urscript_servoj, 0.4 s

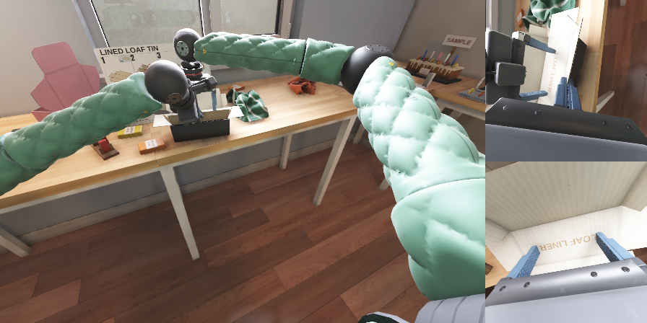R joints 100 28 -91 89 -82 93 62, 840 -39 92, 0 0 -100, 0 -100 0, 109. L joints 78 31 -66 121 -130 87 -15, 744 -37 123, 64 -29 -71, -74 0 -67, 0. Torso joints 494. Base. Camera 146 -22 412, 74 -20 -64, -26 -97 0
servoj([1.7411, 0.4841, -1.5959, 1.5597, -1.4298, 1.6159, 1.0816]) # right
rq_move(1) # right
servoj([1.3530, 0.5396, -1.1553, 2.1148, -2.2756, 1.5147, -0.2678]) # left
rq_move(254) # left
set_torso([0.494])
set_base([0.000, 0.000, 0.0000])

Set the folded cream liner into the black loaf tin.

servoj([1.7388, 0.4854, -1.6131, 1.5650, -1.4368, 1.6013, 1.0818]) # right
servoj([1.3538, 0.5386, -1.1550, 2.1139, -2.2764, 1.5173, -0.2647]) # left
rq_move(173) # left
set_torso([0.492])
set_base([0.000, 0.000, 0.0006])
